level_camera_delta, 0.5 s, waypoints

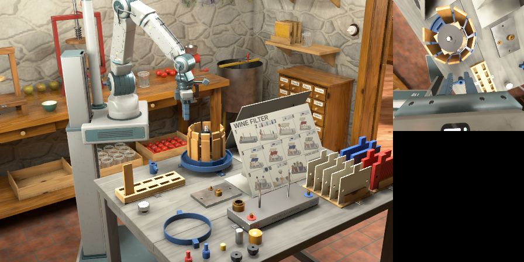R -60 641 1791, -1 100 0, 18 0 -98, 26. Base. Camera 882, -1 37 93, 100 2 0

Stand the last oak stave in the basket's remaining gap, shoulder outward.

R379533353500475500500 B500500500
